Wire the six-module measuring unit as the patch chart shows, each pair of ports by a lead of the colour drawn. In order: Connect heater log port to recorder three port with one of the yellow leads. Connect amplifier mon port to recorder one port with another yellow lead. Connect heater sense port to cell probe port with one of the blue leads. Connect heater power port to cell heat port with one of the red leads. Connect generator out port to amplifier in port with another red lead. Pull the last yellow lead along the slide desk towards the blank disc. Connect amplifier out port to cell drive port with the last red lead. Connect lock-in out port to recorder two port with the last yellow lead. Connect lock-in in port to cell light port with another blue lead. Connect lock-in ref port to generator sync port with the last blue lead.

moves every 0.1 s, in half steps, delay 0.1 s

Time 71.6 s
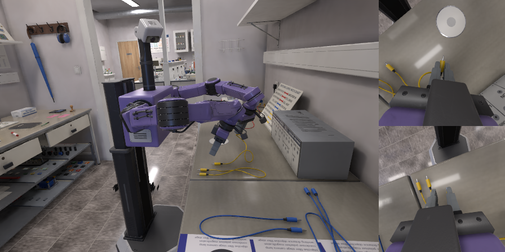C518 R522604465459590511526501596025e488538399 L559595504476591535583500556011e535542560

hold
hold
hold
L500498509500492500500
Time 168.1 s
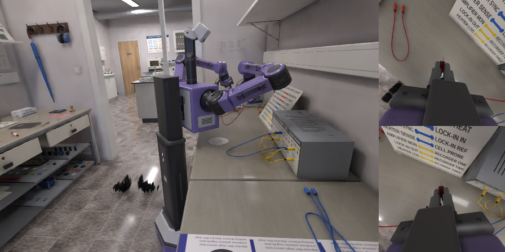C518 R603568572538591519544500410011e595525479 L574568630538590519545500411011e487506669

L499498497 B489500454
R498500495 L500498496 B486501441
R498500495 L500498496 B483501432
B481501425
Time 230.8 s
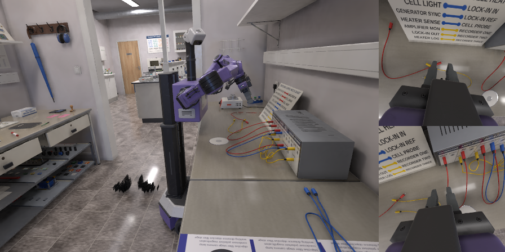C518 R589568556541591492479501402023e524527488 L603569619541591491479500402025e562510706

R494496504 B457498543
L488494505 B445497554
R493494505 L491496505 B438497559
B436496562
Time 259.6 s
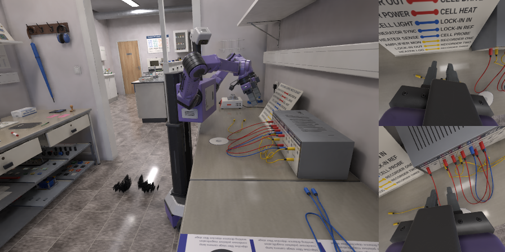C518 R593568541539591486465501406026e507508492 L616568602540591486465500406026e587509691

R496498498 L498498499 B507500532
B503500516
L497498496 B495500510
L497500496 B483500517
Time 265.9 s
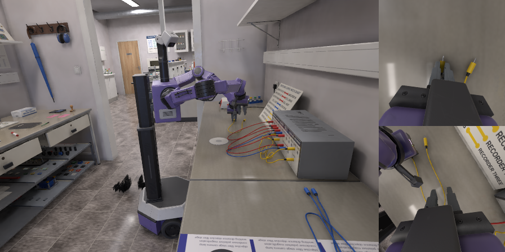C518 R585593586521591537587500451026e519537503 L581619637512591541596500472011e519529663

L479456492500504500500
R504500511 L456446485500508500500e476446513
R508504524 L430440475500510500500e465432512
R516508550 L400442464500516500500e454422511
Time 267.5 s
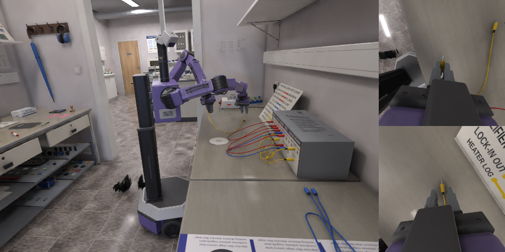C518 R600605633521591536586500449026e541538546 L535595620522591536585500448011e496499664

hold
hold
hold
R500510500500502500500
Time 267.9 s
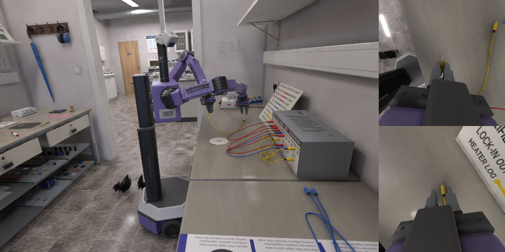C518 R600606633522591536586500449026e541538546 L535595620522591536585500448011e496499664

R500522500500504500500
R497542501500506500500
R497554501500508500500e506524505
R497558501
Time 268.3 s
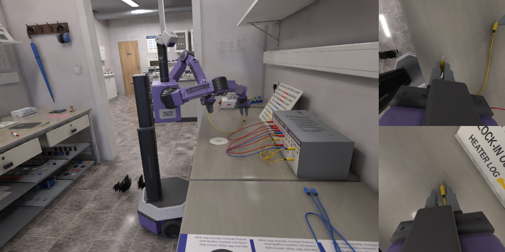C518 R600610633522591536585500447026e542539546 L535595620522591536585500448011e496499664

R500550500
R500538500500502500500
R500524500
R499514502
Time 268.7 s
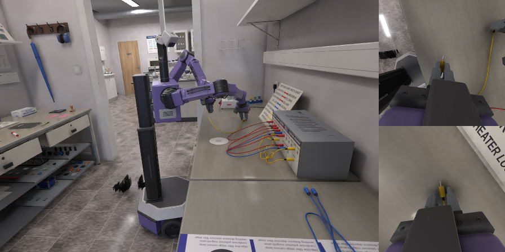C518 R600618633523591535583500445026e543543547 L535595620522591536585500448011e496499664

R500506500500500500474
R500502500
hold
hold
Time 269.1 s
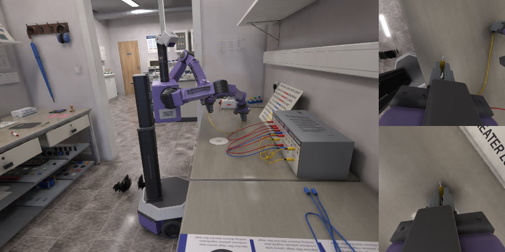C518 R600619633523591535583500445011e543544547 L535595620522591536585500448011e496499664

R500498500 L499498502500502500500
R500492500 L503492512500508500500
R498484499 L507482526500516500500
R495468497500502500500 L517466548500530500500e493488573
R490452493500506500500 L528448570500542500500e489488608
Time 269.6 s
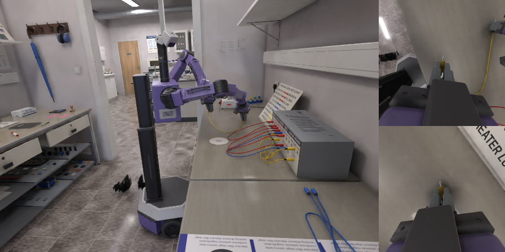C518 R600617633523591535583500444011e543543547 L536593623524591534581500441011e496497670

R481430484500512500500 L538432590500556500500e483496648
R468414475498518499500 L547420603500566500500e473510674
R450400460498528499500 L546416611503572499500e461528688
R434394448500536500500 L539416615503572499500e451548687
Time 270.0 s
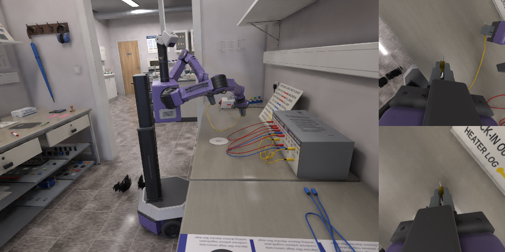C518 R595604629527591533578500437011e539532542 L543581639535591522555500417011e492498697

R421398434499544502500 L528426612503568499500e443562670
R412406426499548502500 L515438601502558501500e440568646
R405416418499552502500 L506458579502544501500
R400422413499554502500e413420437 L501472556502530501500
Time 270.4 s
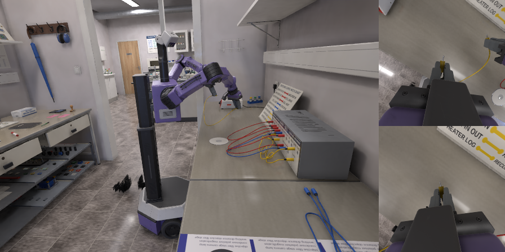C518 R583590620534590526561500421011e531520534 L547570655541591510525500403011e484506719

R398424412499556502500e408428442 L500484531500518500500
R400424413499556502500e406438447
R409428422499550502500
R421434434499544502500e424468460
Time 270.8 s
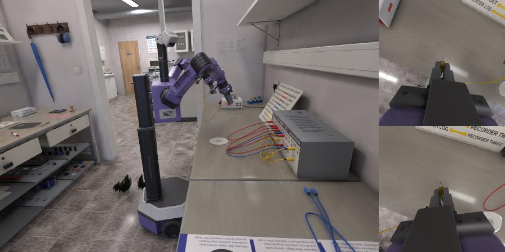C518 R567577605540590515534500406011e516508523 L547568661541591506515500401011e479512728

R441448451497532501500e451488465
R459464466497522501500e476504472
R478480481497512501500e493508483
hold
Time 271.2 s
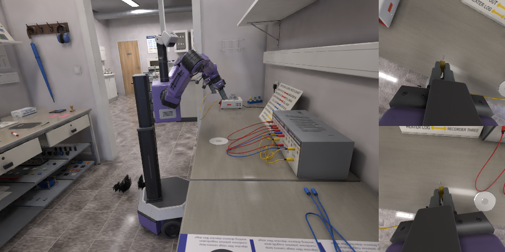C518 R557568597542590506516500401011e506505516 L547568661542591506515500401011e479512728

hold
hold
hold
B500500499
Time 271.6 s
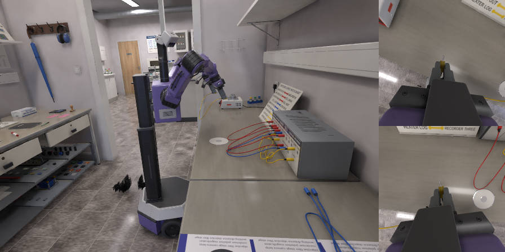C518 R556568597542591506515499401011e506505515 L547568661542591506515500401011e479512728

B500500494
B500500483
B500500468
L499500497 B500500455
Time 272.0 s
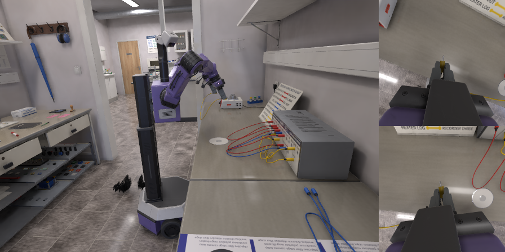C518 R556568592542591504511499401011e502505513 L549568657542591504511499401011e484512727

R500500496 L500500496 B500500444
B500500435
R499498497500502500500 B500500428
B500500422
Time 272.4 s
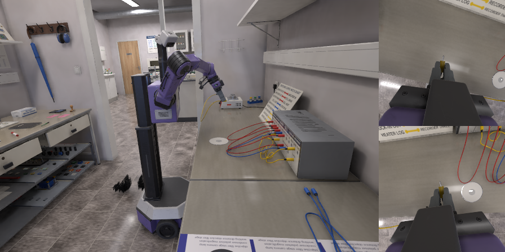C518 R551568573542591497493499400011e483505504 L555568637542591497493500400011e503512718

B500500419
R498500499 L499500497 B500500417
B500500418
B500500421
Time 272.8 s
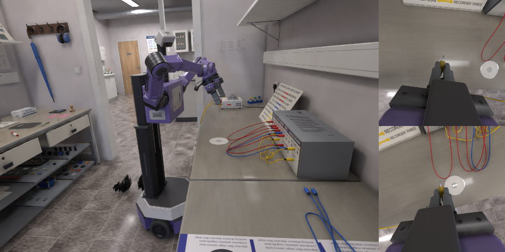C518 R540568552540591488473499404011e464505499 L558568615540591489473500404011e521512706

L500498500 B500500427
B500500435
L501498503 B500500445
B500500456
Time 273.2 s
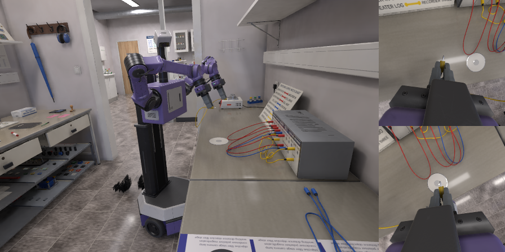C518 R526568534537591480454499411011e440505498 L556568592537591481455500411011e539512688

R502500501 L501500503 B500500468
B500500481
L501500503 B502500492
R503500504500498500500 L500500504 B510500494
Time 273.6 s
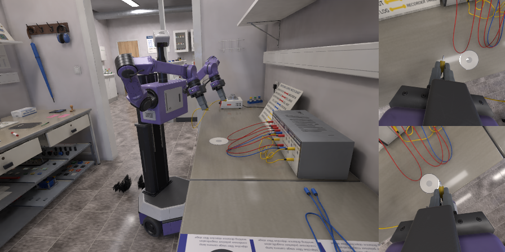C518 R520568528535591477447499415011e429505499 L554568583536591478448500415011e546512678

B523500489
B537499482
R507504495502500501500 B549499476
R505504494 L506504492 B559498471
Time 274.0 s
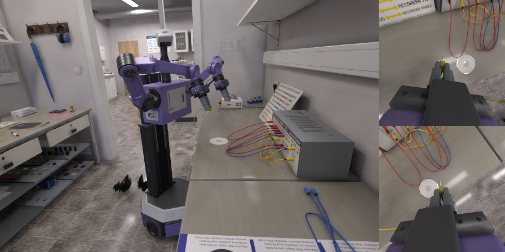C518 R527567518535591476444499417011e435505493 L563568572535591476444500417011e560512667

B565498468
R499500497 B567498467
B565498469
B561498469
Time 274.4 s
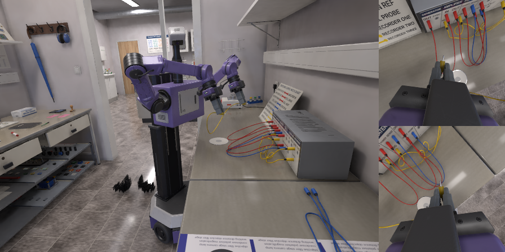C518 R539568498533591473437500422011e443505483 L579568549532591474437500422011e580512647

B554499473
B544499479
B531499485
R497496505 L496498507 B516500491
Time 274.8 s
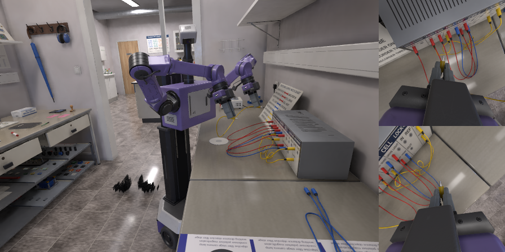C518 R548568479530591471431500428011e452505469 L593568526530591471431500427011e603512621

L495496506499500497500
R496496507
hold
hold
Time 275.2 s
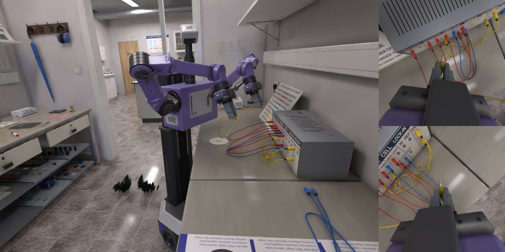C518 R548567479531591471431500428011e453505468 L593567526531590471431500427011e604512620

hold
hold
hold
hold
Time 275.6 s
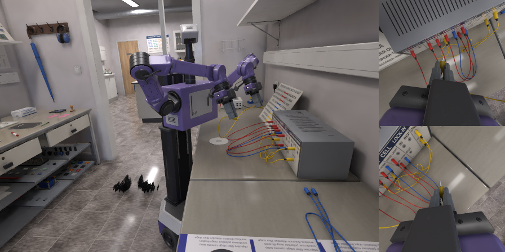C518 R548568478530591471431500428011e453505468 L593568525531591471431500427011e604512620

hold
hold
hold
hold
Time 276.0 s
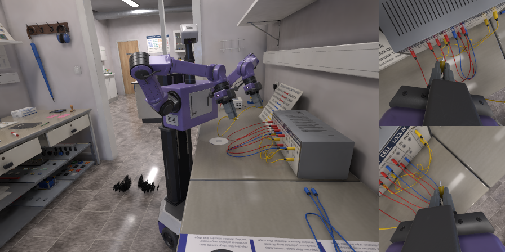C518 R548568478530591471431500428011e453505468 L593568525531591471431500427011e604512620

hold
hold
hold
hold
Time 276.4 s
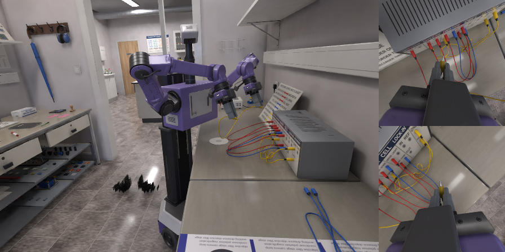C518 R548568478530591471431500428011e453505468 L593568525531591471431500427011e604512620

hold
hold
R501500498 L499500497
R509504491500496500500 L499504488500496500500
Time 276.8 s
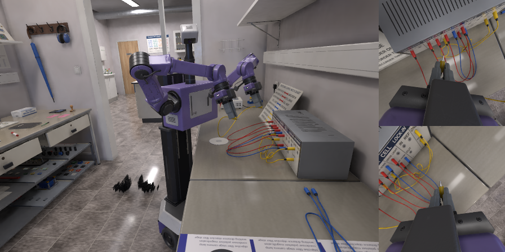C518 R548568478530591471431500428011e453505468 L593568525531591471431500427011e604512620

R520508481500490500500 L496508476500490500500
R541518462500482500500 L496514454500480500500
R560526445501474498500 L493520432500470500500
R579536425501466498500e547550454 L492528407500460500500e463464375
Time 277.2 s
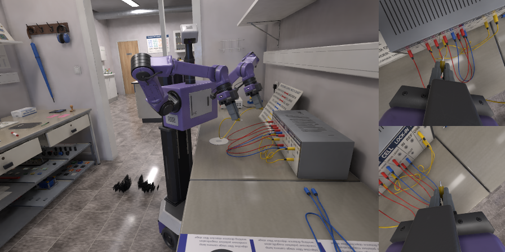C518 R552569475532591473436499423011e454506467 L592569521533591473436500423011e603510615

R594542412501458498500e556560449 L490534388500452500500e452472352
R603546403498454499500e564566451 L487538376498448499500e441486339
R607548401498454499500e571568459 L486540375498446499500e432500342
R605548404499454497500 L487536387498452499500
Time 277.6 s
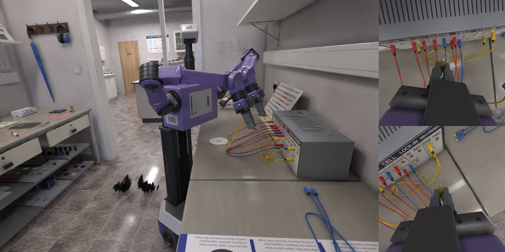C518 R570577459537591483458500409011e467518458 L590576500539591486464501407011e593504585

R600548409499456497500 L488530405497458501500
R590554421499462497500 L492522429497470501500
R576558435499468497500 L495514451497478501500
R560560456499478497500e557556492 L498508472498488499500
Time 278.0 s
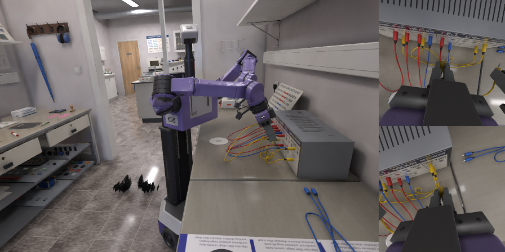C518 R584585446541591491478501402011e477526455 L589580487541591493482501402011e585507571

R544556473e545546495
R531544486498494499500
R523530494
R520516496
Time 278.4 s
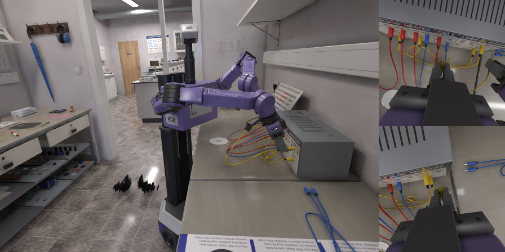C518 R592594441542591494486500401011e486534454 L589581484542591494486500401011e583508567

R516508499
R514502498
R512500499
hold
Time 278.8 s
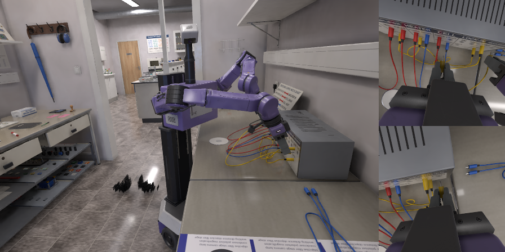C518 R594596441542591494486500401011e489535455 L589581485542591494486500401011e583508567

R504498500
hold
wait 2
R503500499
R507500499501500503500
